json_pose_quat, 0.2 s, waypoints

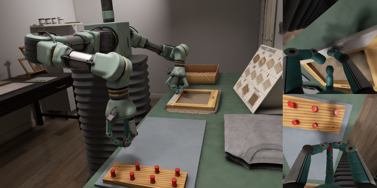R 236 -636 87, 0 0 -100, -87 50 0, 6, tips 0 -11 145, 10 6 145, -10 5 145. L 370 58 34, -13 -24 -96, 16 95 -26, 10, tips 0 0 146, 17 -10 108, -17 -10 108. Base. Camera 440 -1264 441, -20 93 -29, 98 19 -8
{"right": {"position": [0.236, -0.636, 0.087], "rotation": [0.001, -0.499, 0.866, -0.002], "gripper": 0.006, "thumb": [0.000, -0.011, 0.145], "index": [0.010, 0.006, 0.145], "middle": [-0.010, 0.005, 0.145]}, "left": {"position": [0.370, 0.058, 0.034], "rotation": [0.053, -0.089, -0.986, 0.128], "gripper": 0.010, "thumb": [0.000, 0.000, 0.146], "index": [0.017, -0.010, 0.108], "middle": [-0.017, -0.010, 0.108]}, "base": [0.000, 0.000, 0.000]}

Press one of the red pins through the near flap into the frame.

{"right": {"position": [0.259, -0.563, 0.095], "rotation": [0.000, -0.501, 0.865, 0.000], "gripper": 0.000, "thumb": [0.000, 0.004, 0.137], "index": [-0.008, -0.005, 0.132], "middle": [0.009, -0.006, 0.132]}, "left": {"position": [0.370, 0.058, 0.028], "rotation": [0.054, -0.088, -0.987, 0.127], "gripper": 0.019, "thumb": [0.000, 0.013, 0.153], "index": [0.017, -0.009, 0.108]}}
